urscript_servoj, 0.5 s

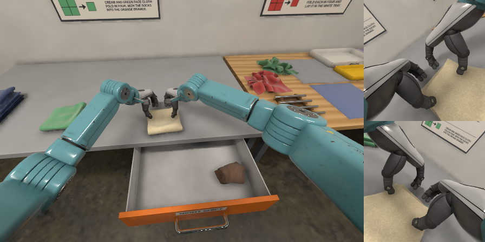R joints 80 10 -76 56 54 -45 38, 690 -8 850, 4 22 -97, 96 27 10, 58, tips 14 9 124, 21 82 125, 4 82 125. L joints 63 8 -37 61 36 -59 16, 692 67 851, 4 -22 -97, -96 27 -10, 56, tips 14 -11 123, 21 -82 125, 4 -82 125. Torso joints 251. Base. Head -6 46. Camera 171 -8 1306, 69 -7 -72, -10 -99 0
servoj([1.3979, 0.1776, -1.3309, 0.9708, 0.9463, -0.7783, 0.6549]) # right
rq_move(102) # right
set_thumb([0.014, 0.009, 0.124]) # right
set_index([0.021, 0.082, 0.125]) # right
set_middle([0.004, 0.082, 0.125]) # right
servoj([1.1049, 0.1479, -0.6543, 1.0692, 0.6280, -1.0276, 0.2720]) # left
rq_move(106) # left
set_thumb([0.014, -0.011, 0.123]) # left
set_index([0.021, -0.082, 0.125]) # left
set_middle([0.004, -0.082, 0.125]) # left
set_torso([0.251])
set_base([0.000, 0.000, 0.0000])
set_head([-0.1012, 0.7993])

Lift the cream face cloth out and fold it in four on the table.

servoj([1.4033, 0.1473, -1.3241, 0.9076, 0.9694, -0.7612, 0.6124]) # right
rq_move(115) # right
set_thumb([0.013, 0.014, 0.125]) # right
servoj([1.1250, 0.1306, -0.6530, 1.0174, 0.6355, -1.0059, 0.2513]) # left
rq_move(118) # left
set_thumb([0.015, -0.016, 0.124]) # left
set_head([-0.1021, 0.8008])
